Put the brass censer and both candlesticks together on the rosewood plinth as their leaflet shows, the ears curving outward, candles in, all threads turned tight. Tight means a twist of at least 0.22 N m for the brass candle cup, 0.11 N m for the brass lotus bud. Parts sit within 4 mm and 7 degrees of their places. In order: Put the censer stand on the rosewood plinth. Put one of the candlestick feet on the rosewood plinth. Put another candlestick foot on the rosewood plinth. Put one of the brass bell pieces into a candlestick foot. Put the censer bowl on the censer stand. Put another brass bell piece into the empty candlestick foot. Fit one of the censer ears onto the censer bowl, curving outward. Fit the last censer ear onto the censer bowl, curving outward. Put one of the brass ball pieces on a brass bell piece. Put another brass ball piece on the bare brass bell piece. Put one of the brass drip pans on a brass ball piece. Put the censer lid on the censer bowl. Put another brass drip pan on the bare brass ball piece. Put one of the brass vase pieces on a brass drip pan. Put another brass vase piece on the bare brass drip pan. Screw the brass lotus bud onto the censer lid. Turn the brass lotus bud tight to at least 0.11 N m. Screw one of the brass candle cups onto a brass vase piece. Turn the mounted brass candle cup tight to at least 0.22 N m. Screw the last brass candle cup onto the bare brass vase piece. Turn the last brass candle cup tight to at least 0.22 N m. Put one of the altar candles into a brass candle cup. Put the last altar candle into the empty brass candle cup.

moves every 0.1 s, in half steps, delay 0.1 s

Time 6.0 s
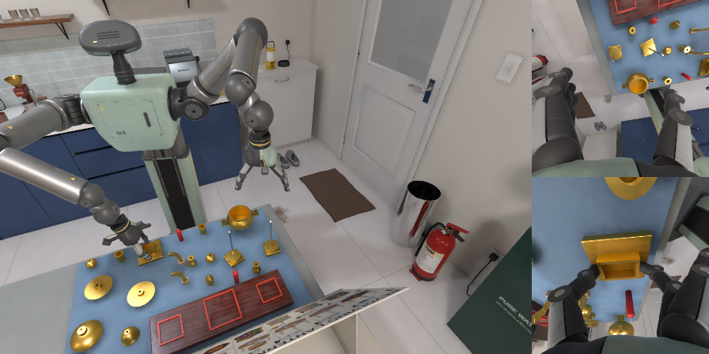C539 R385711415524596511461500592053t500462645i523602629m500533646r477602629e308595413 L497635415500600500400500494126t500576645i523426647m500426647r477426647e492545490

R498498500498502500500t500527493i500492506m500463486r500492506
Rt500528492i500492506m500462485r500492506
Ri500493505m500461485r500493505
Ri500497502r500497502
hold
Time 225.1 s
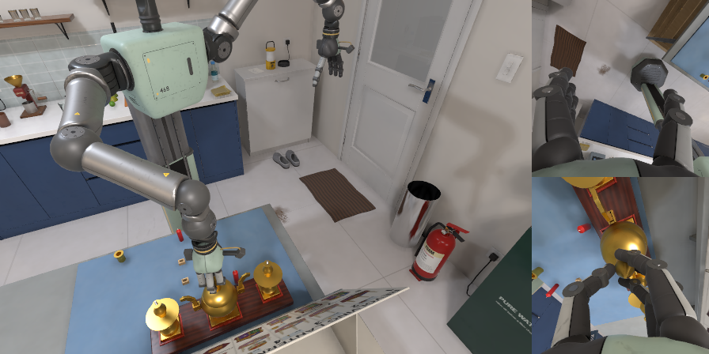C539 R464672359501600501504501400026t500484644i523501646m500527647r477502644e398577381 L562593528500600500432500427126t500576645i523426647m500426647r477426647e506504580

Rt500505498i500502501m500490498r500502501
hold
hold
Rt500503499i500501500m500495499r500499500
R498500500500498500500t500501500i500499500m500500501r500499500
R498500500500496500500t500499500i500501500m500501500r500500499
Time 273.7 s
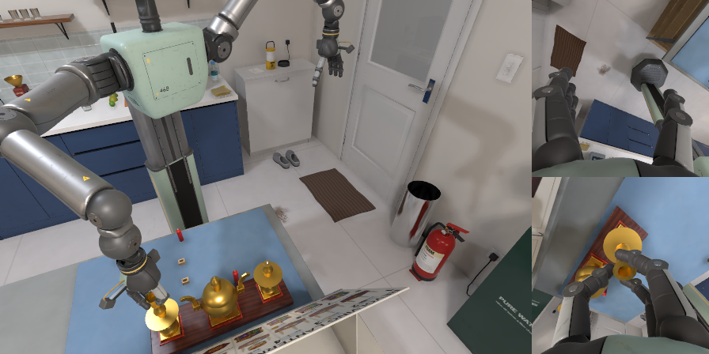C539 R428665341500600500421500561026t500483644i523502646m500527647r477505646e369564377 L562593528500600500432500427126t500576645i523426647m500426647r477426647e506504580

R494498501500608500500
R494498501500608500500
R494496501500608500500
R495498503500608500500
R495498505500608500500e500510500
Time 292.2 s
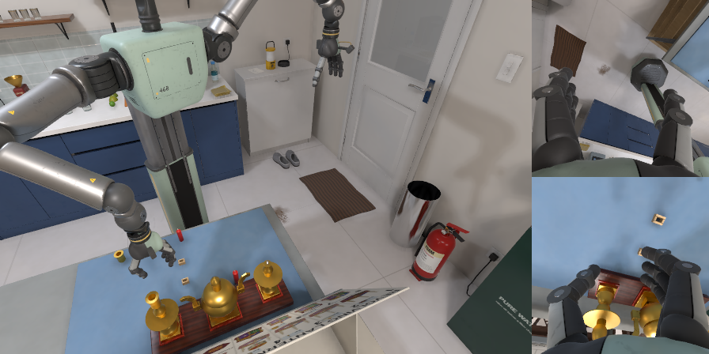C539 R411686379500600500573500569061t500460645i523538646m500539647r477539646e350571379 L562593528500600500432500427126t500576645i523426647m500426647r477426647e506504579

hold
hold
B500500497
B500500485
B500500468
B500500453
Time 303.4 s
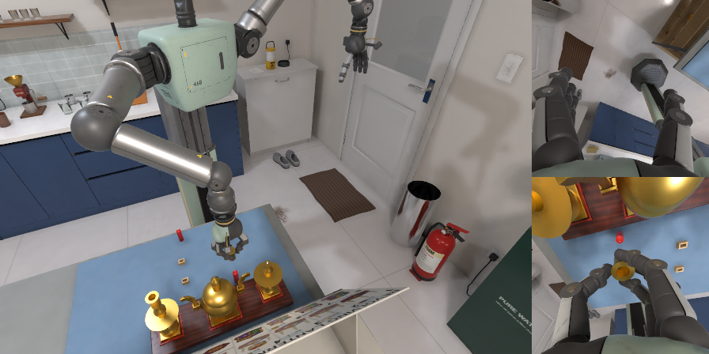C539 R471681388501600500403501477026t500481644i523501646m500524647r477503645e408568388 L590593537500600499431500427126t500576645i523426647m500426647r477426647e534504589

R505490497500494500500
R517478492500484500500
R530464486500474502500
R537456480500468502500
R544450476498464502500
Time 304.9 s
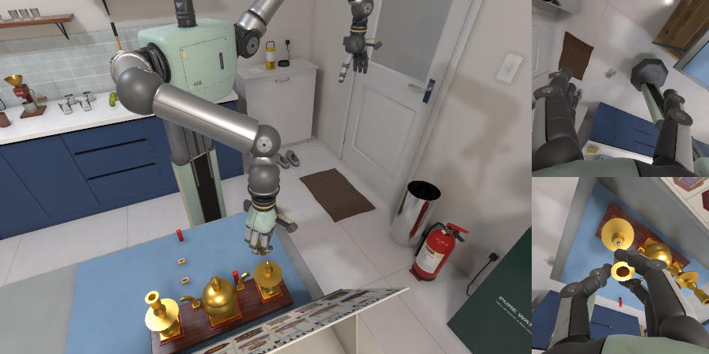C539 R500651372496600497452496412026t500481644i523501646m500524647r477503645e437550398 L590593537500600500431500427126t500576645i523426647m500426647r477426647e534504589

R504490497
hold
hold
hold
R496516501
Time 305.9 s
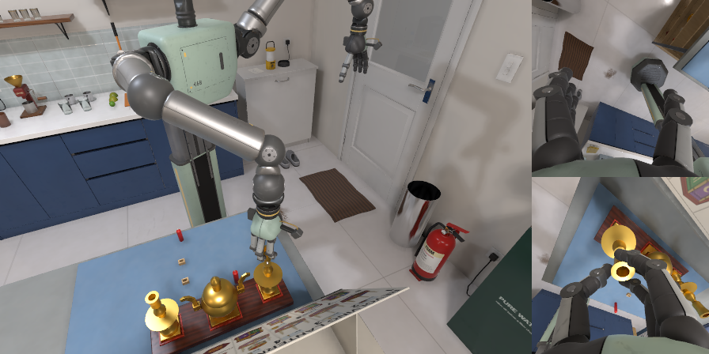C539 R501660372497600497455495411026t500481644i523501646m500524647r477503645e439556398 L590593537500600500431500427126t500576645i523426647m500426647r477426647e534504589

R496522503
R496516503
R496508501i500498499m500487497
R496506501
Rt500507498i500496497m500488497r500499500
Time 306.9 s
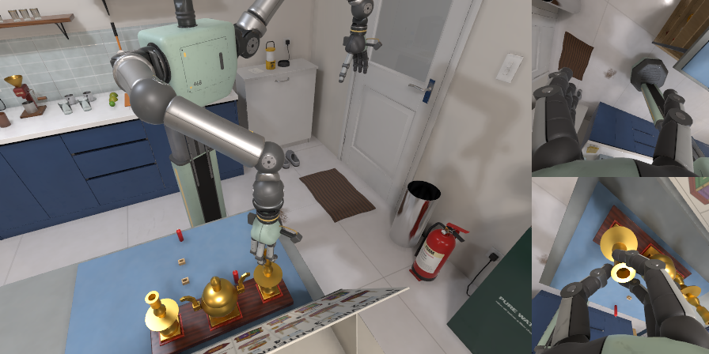C539 R501661372497600497455495411025t500481644i523498645m500524646r477502645e439556398 L590593537500600500431500427126t500576645i523426647m500426647r477426647e534504589

R496452501
R496456501
R496460501t500508497i500501500r500499499
R498474500
hold
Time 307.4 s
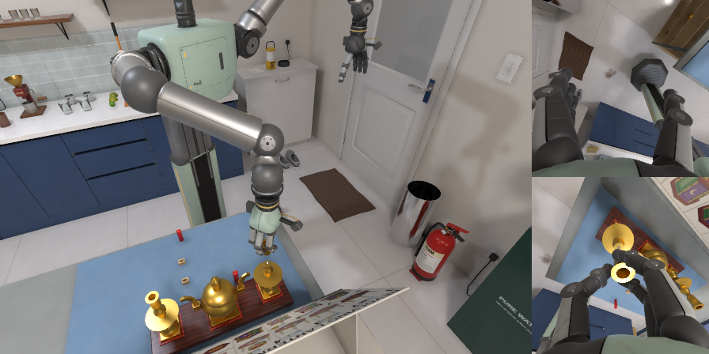C539 R501650372497600496455495411025t500481644i523498645m500524646r477501644e437550398 L589593537500600499431500427126t500576645i523426647m500426647r477426647e534504589

hold
hold
R496516503
R496534503
R496544503498500498500
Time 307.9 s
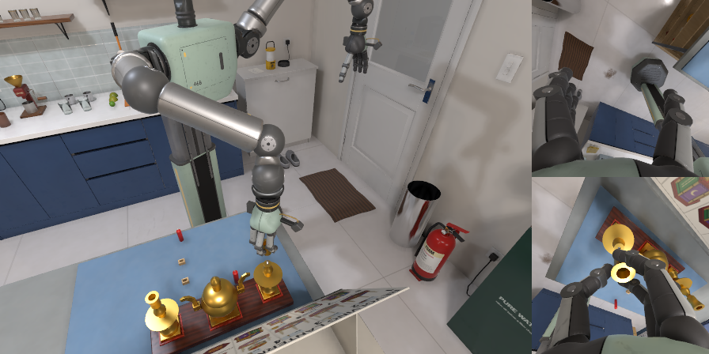C539 R501654372497600497455495411025t500481644i523499645m500524646r477501644e438553398 L589593537500600500431500427126t500576645i523426647m500426647r477426647e534504589

R496542503
R495538503
R496528501
R498520500
R496514501
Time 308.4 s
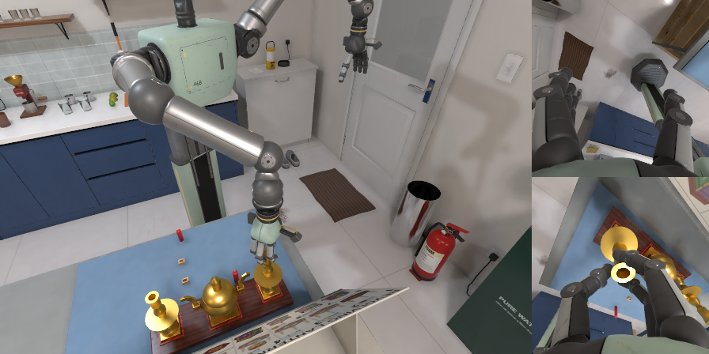C539 R501663372497600496455495411025t500481644i523499645m500524646r477501644e439557398 L590593537500600500431500427126t500576645i523426647m500426647r477426647e534504589

R496508501
R496502501
Ri500501501
hold
hold
hold
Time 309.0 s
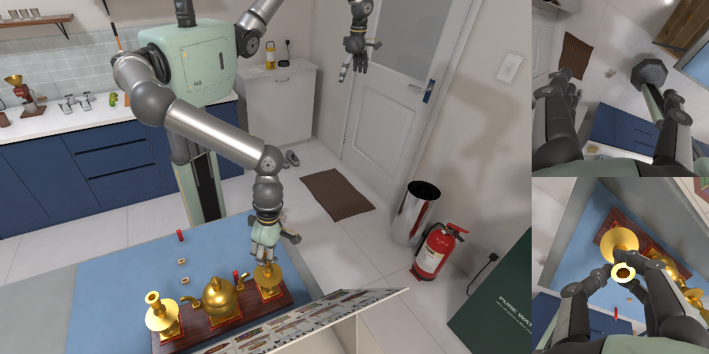C539 R501665372497600496455495411025t500481644i523500646m500524646r477501644e439559398 L590593537500600500431500427126t500576645i523426647m500426647r477426647e534504589

hold
R496496501
hold
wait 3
R498500500498502498500
R498502500
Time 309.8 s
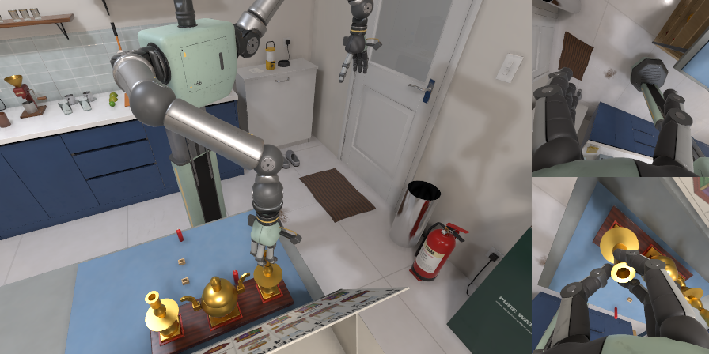C539 R501665372498600495454494411025t500481644i523500646m500524646r477501644e439559398 L590593537500600500431500427126t500576645i523426647m500426647r477426647e534504589

R496502501500506500500
R496500501500524500500
R498500498500548500500
R498500498500574500500
R498500498500594500500
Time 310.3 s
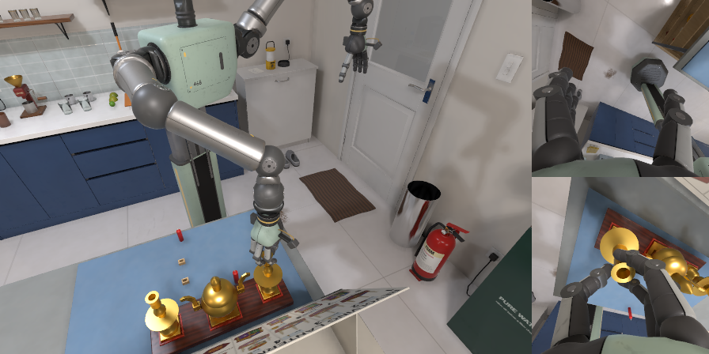C539 R501666372496600496433494426025t500481644i523500646m500524646r477501644e440561398 L590593537500600499431500427126t500576645i523426647m500426647r477426647e534504589

R497498496500602500500t500508498i500497498
R497500496500604500500
R496500499500602500500
R496498499500602500500e514512509
R495500497500604500500
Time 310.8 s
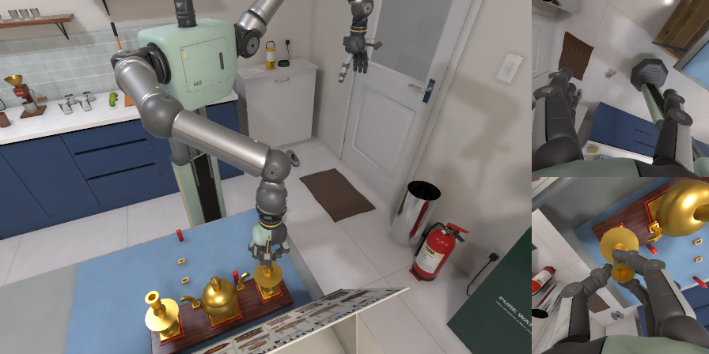C539 R502666371495600502402494520025t500481645i523498644m500523646r477501644e442567399 L590593537500600500431500427126t500576645i523426647m500426647r477426647e534504589

R493500497500604500500i500500501e505504505
R492498500500602500500
R492498500500604500500e493506497
R492500500500604500500e493502495
R492500502500602500500e489506494
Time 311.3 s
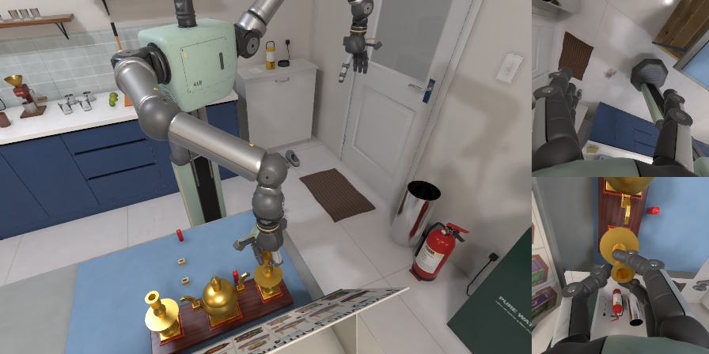C539 R501666371498600506461494592025t500481645i523498645m500523646r477501644e440568398 L590593537500600500431500427126t500576645i523426647m500426647r477426647e534504589

R492500502500604500500e486508493
R493500504500604500500e484510491
R493500504502604500500e480512492
R493500504502604500500e482508492
R493500506500604500500e482510492
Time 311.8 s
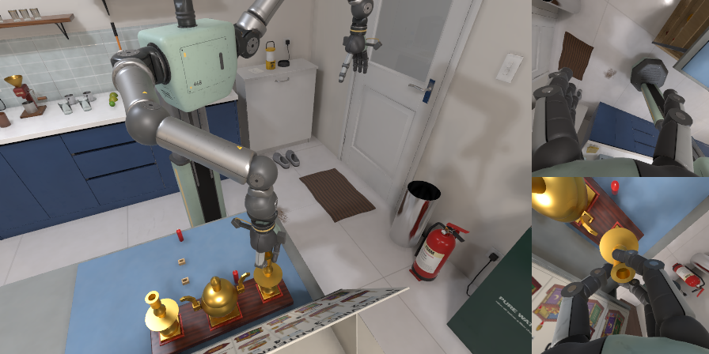C539 R500666371504600506553493584024t500481645i523498645m500523646r477501644e433570395 L589593537500600500431500427126t500576645i523426647m500426647r477426647e534504589

R493500506500604500500e480504494
R495500505500604500500i500499498e487506497
R495500505500604500500
R497500505500604500500e496508499
R497500505500604498500
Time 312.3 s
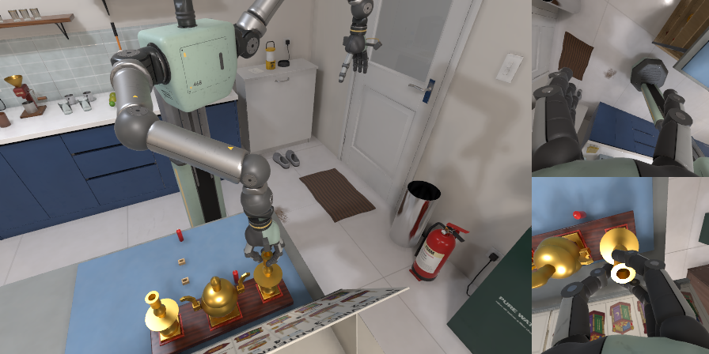C539 R500666372506600500600494505024t500482645i523497644m500523646r477501644e428571393 L589593537500600500431500427126t500576645i523426647m500426647r477426647e534504589

R497500505500604498500e504500499
R497500505500604500500
R499500504500602500500
R499500504500600500500t500508497i500500501e518514508
R499500504500590500500
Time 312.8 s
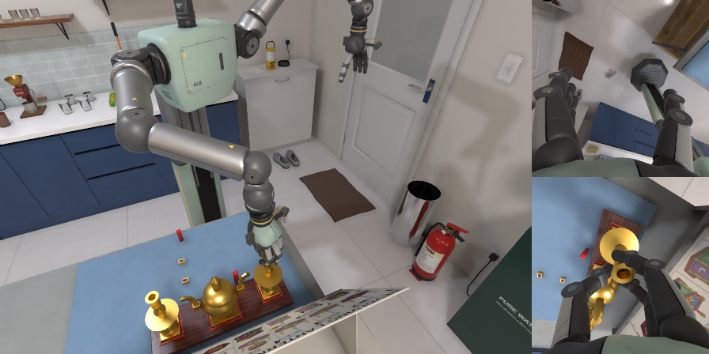C539 R500666372505600495568493427024t500482645i523497644m500524646r477501644e428573393 L590593537500600500431500427126t500576645i523426647m500426647r477426647e534504589

R498500502500574500500
R496498503500542500500
R496498501500514500500
hold
hold
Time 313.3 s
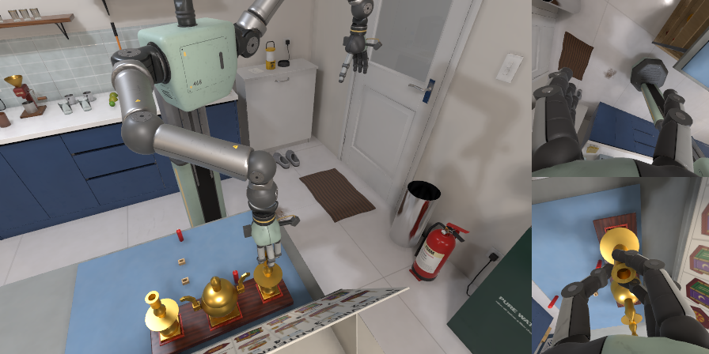C539 R500666372502600494530494405024t500482644i523498645m500524646r477501644e430575394 L590593537500600499431500427126t500576645i523426647m500426647r477426647e534503589

R496500501t500506498m500490497
Rt500502499m500496499
R496500501500498498500t500499500i500501500m500501500
Rr500501500
R496498501500498500500t500499500i500502500r500502500
R496498501500498500500t500499500m500501500
R496498501500496500500t500496500i500504500m500503500r500504500
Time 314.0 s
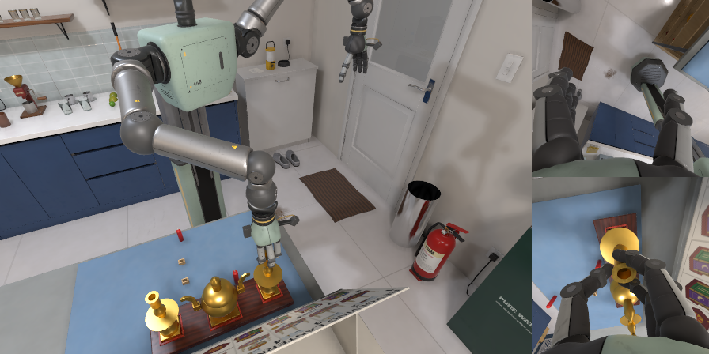C539 R500666373502600494531494405028t500481645i523499645m500526646r477502644e430575394 L589593537500600500431500427126t500576645i523426647m500426647r477426647e534503589

R496498501500494500500t500493500i500512501m500507500r500510501
R496496499502476500500t500490500i500516500m500510500r500518502
R496496499504452501500t500488500i500523500m500511500r500521502
R495494497504426501500t500489500i500524501m500509500r500520502e512470500
R495494497502406502500t500494500m500505500e513450501
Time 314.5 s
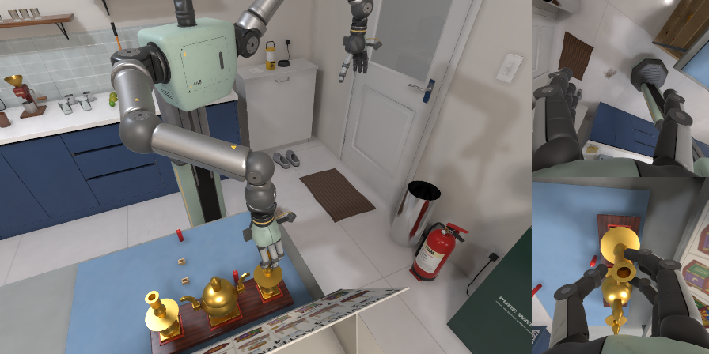C539 R500666372503600497562496422052t500469645i523522645m500538646r477524646e430572394 L589593537500600500431500427126t500576645i523426647m500426647r477426647e534504589

R493492495500398502500t500498500i500509501m500501500
R493494497501398504500t500501500i500503501m500499500e520470508
R495496497501396504500m500498500
R497494496501396504500m500497500
R497496496501398504500m500497500
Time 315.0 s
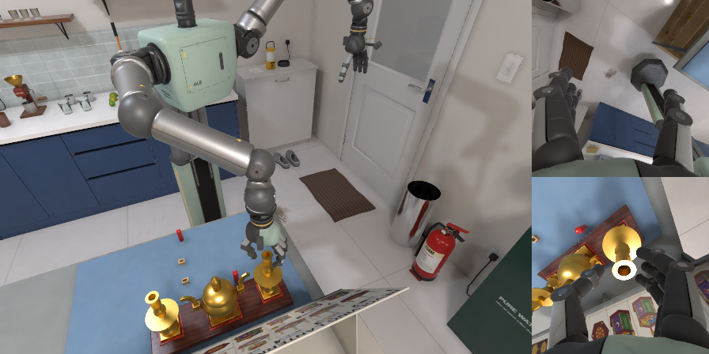C539 R499665371501600500600499506054t500467645i523531647m500538646r477530647e433563395 L589593537500600500431500427126t500576645i523426647m500426647r477426647e534504589

R497498495500398502500m500497500
R497498496500394500500m500497500
R497498496498396498500m500497500
R500498498498396500500m500497500e513496505
R500498498500396500500m500497500e511506504
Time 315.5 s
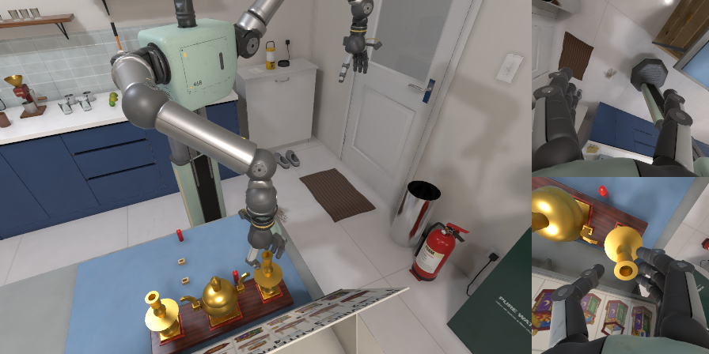C539 R499664370501600500551500586049t500467645i523531647m500534646r477530647e436559396 L589593537500600500431500427126t500576645i523426647m500426647r477426647e534504589

R500500500500398500500m500497500e509510504
R500500500500398500500e509508502
R500498500500398500500e511504506
R500498500498396500500e511502506
R500498502498398500500e509506502
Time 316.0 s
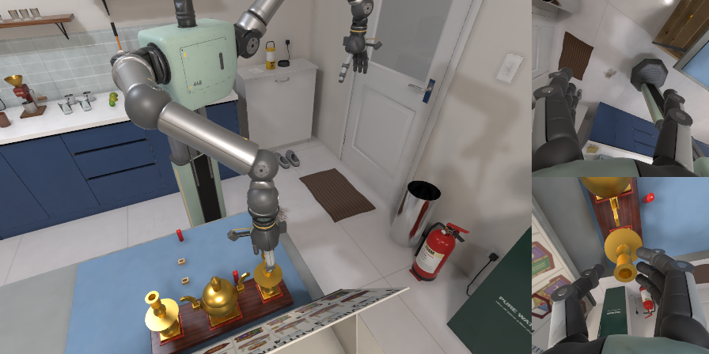C539 R500664369501600500458500591047t500467645i523531647m500532647r477530647e437560397 L590593537500600500431500427126t500576645i523426647m500426647r477426647e534504589

R499498504500404500500
R498498502500440500500
R498496500500478500500
hold
hold
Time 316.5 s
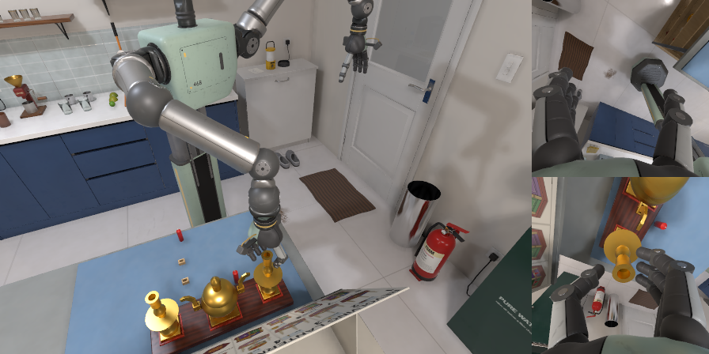C539 R501664370500600500422500563047t500467645i523531647m500531647r477530647e438559397 L590593537500600500431500427126t500576645i523426647m500426647r477426647e534504589

R501500506500458500500t500502500i500498500m500498500r500498500e509512504
R504500511500416500500t500505500i500495500m500495500r500495500
R502500510500398500500i500495500r500495500e509502502
R499498506500396500500t500505500i500495500m500495500r500495500e504510499
R495500505500396500500t500505500i500495500m500495500r500495500e502508500
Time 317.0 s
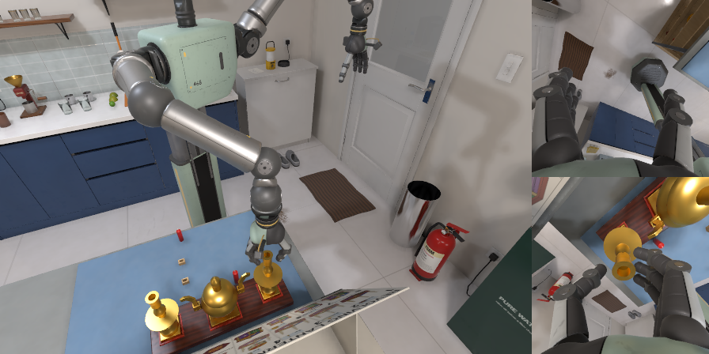C539 R502665371501600500400501509039t500471645i523527647m500528647r477526647e438559397 L590593537500600499431500427126t500576645i523426647m500426647r477426647e534504589

R495498505500396500500t500505500i500495500m500499500r500495500
R495498505500398500500t500505500i500495500m500501500r500495500e504498501
R495498505500398500500t500505500i500495500r500495500
R495500503500410500500t500505500i500495500r500495500
R496498503500424500500t500505500i500495500r500495500
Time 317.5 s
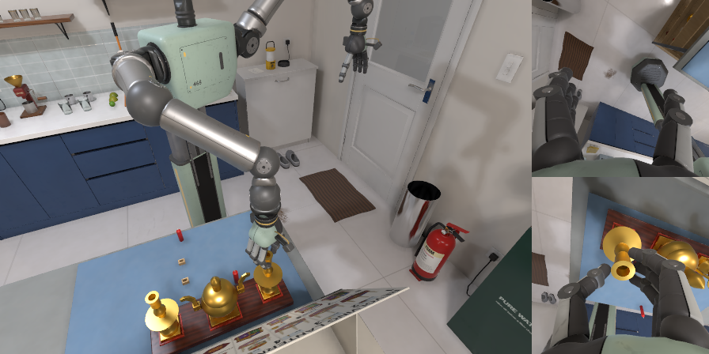C539 R501665372500600500441500419032t500478645i523519647m500527647r477519647e438557397 L589593537500600500431500427126t500576645i523426647m500426647r477426647e534504589

R496498503500458500500t500505500i500495500r500495500
Rt500505500i500495500r500495500
Rt500505500i500495500r500495500
Rt500499500i500495500r500495500
R494498499500504500500i500495500r500495500
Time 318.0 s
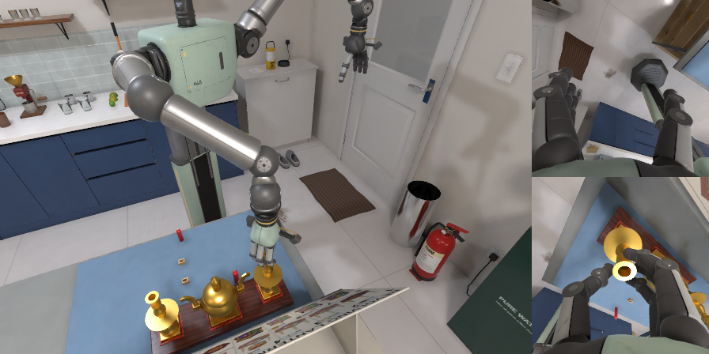C539 R501665373500600500457500410029t500482645i523512647m500528647r477512647e439556398 L590593537500600500431500427126t500576645i523426647m500426647r477426647e534504589

Ri500495500r500495500
Ri500495500r500494500
R496500501500502500500t500502500i500499500r500499500
R496500501500504500500t500506498i500499499m500497499r500499499
R498498500500506500500t500508497i500499498m500496499r500499498
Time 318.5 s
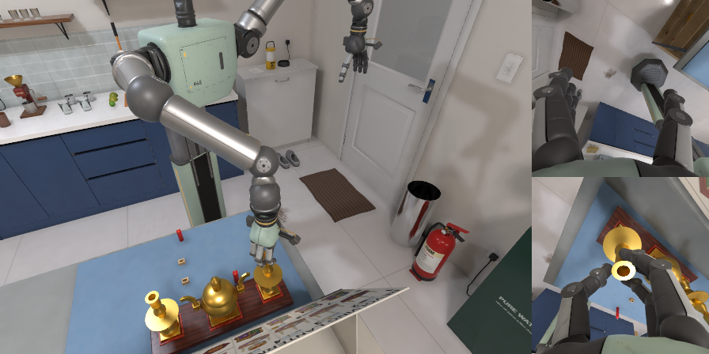C539 R501665373500600500455500411029t500481645i523507647m500527647r477506647e439556398 L590593537500600500431500427126t500576645i523426647m500426647r477426647e534504589

R498498500500526500500t500506498i500499499m500497499r500499499
R498498498500550498500i500498499
R497498496500578498500t500506498m500496499
R497498496500598500500m500495499r500499499
R497498496500604500500
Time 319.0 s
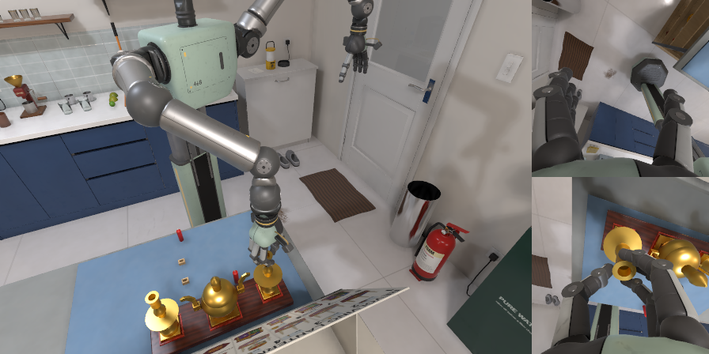C539 R501665372500600500415500448027t500483645i523507646m500527646r477505645e438560397 L589593537500600499431500427126t500576645i523426647m500426647r477426647e534504589

R497498496500606500500t500507498
R497498496500606500500
R495498497500608500500t500507497i500498499m500494499r500499500
R494498499500606500500t500508497
R494498499500606500500i500497499e505514503
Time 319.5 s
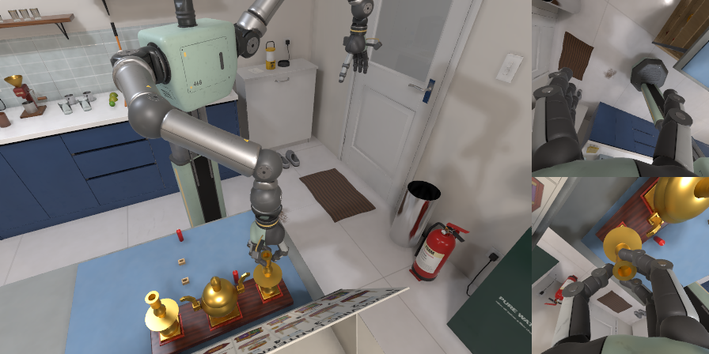C539 R502665371500600500410500544027t500483644i523507646m500527646r477504645e436567396 L590593537500600500431500427126t500576645i523426647m500426647r477426647e534504589

R494498499500606500500e507504503
R494498499500606500500m500493499e504502501 Le505500493
R492496500500608500500t500509497r500499500
R492498500500608500500e505502503
R490498502500606500500m500491498r500498500e504492501
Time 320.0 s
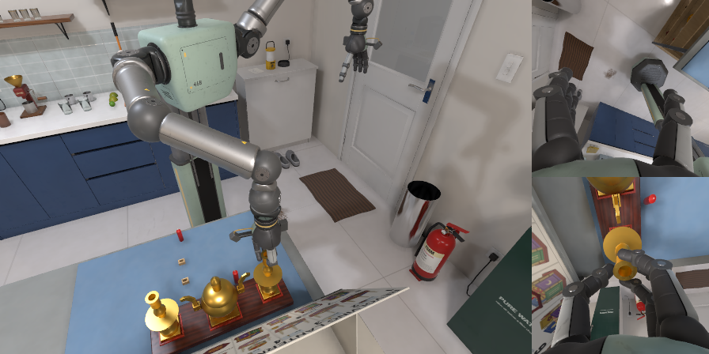C539 R501665371500600501478499598026t500484644i523506645m500528647r477504645e436568396 L590593537500600500431500427126t500576645i523426647m500426647r477426647e534504589

R490496502500608500500e502500500
R493498504500608500500e502506502
R493498504500606500500e504500501
R495496505500606500500e503498504
R495496507500608500500e504502501
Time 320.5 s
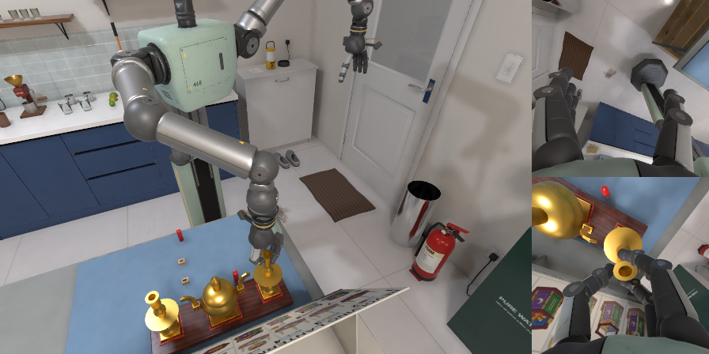C539 R499665371500600501570499572026t500484644i523506645m500528647r477502645e434567395 L589593537500600500431500427126t500576645i523426647m500426647r477426647e534504589

R495498507500608500500e504504501
R497498507500608500500e505506503
R497496507498610500500e507502503
R497496507498608500500e507500503
R499496506500606500500e507502505
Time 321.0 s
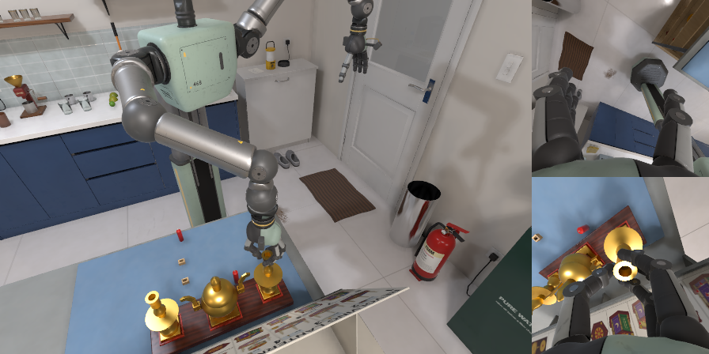C539 R499665372500600500595500470026t500484644i523505645m500528647r477502645e433567395 L589593537500600500431500427126t500576645i523426647m500426647r477426647e534504589

R499498504500608500500t500509497i500498500m500490498r500498499e509502506
R501496504500606500500e511502506
R501496504500606498500t500508497i500499500m500491498r500499499
R500498502500596498500t500507497r500501500
R500498500500578500500t500508497
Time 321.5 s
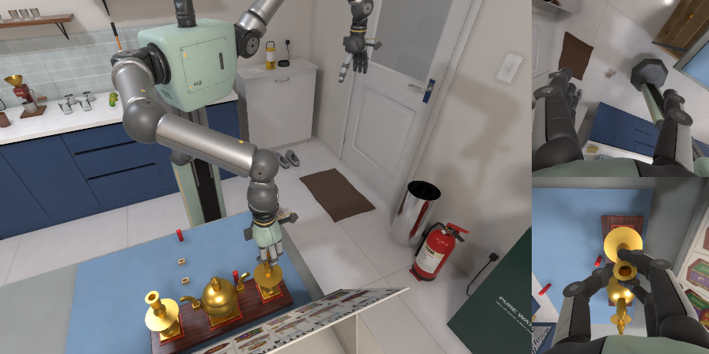C539 R500665373501600500530500404026t500484645i523505646m500528647r477502644e433569395 L590593537500600499431500427126t500576645i523426647m500426647r477426647e534504589

R498498500500546500500t500506498i500501500m500492498
hold
R496498501500502500500
hold
Rt500505498m500494499
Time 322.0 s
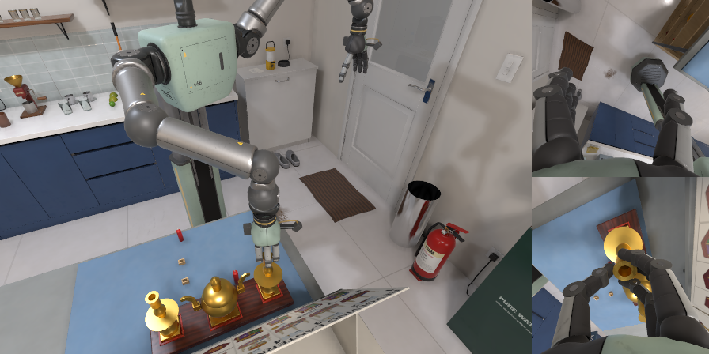C539 R500665373500600500510500400026t500484645i523506646m500528647r477502645e433571395 L590593537500600500431500427126t500576645i523426647m500426647r477426647e534504589

Rt500502500m500498500
R496498501500498500500t500499500m500501500
Ri500501500r500501500
R496498501500498500500t500499500i500502500m500501500r500502500
R496498499500496500500m500501500
Rt500497499i500505500m500503499r500504500
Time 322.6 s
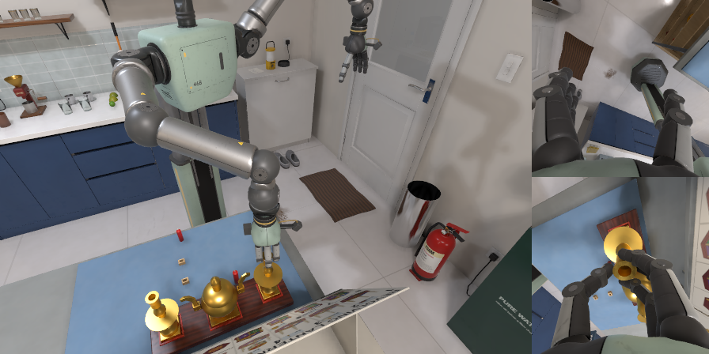C539 R500665373500600500511500401030t500482645i523506646m500529647r477503645e434571395 L590593537500600499431500427126t500576645i523426647m500426647r477426647e534504589

R496498501500498500500t500493500i500512501m500506500r500512501
R496498501500494500500t500488499i500521500m500509500r500519501
R494498501500474500500t500488500i500525500m500511500r500521502
R494498501500450500500t500491500i500517500m500509500r500518501e509488502
R494498499500424498500i500507500m500505500r500511501
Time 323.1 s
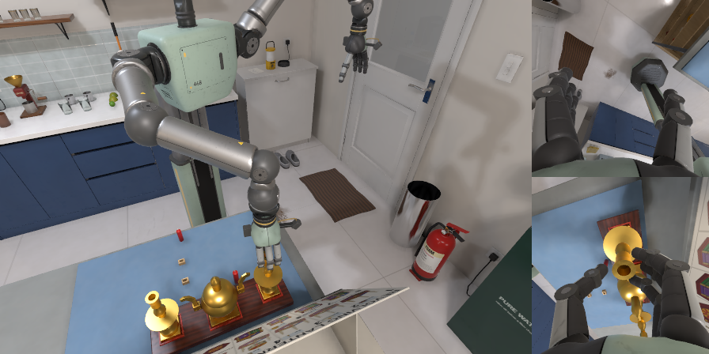C539 R500665373500600500525500403051t500471645i523528646m500539647r477523646e434570395 L589593537500600500431500427126t500576645i523426647m500426647r477426647e534504589

R495496497500402498500m500501500
R493498497500394500500m500499500e509476506
R495496495500394500500m500498500
R495498495500394500500m500497500
R495498497500392500500m500497500
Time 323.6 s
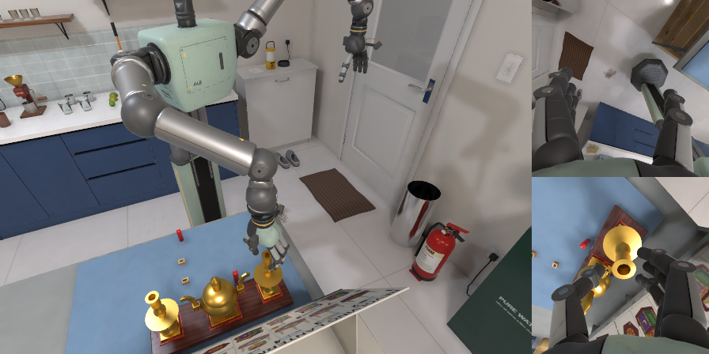C539 R499665371501600500596500471055t500468645i523532646m500540647r477530647e434563395 L589593537500600500431500427126t500576645i523426647m500426647r477426647e534504589

R495498495500394500500m500497500
R497498495500392500500m500497500
R497498496500394500500m500496500
R498498498500392500500e511500506
R500498498500394500500m500496500
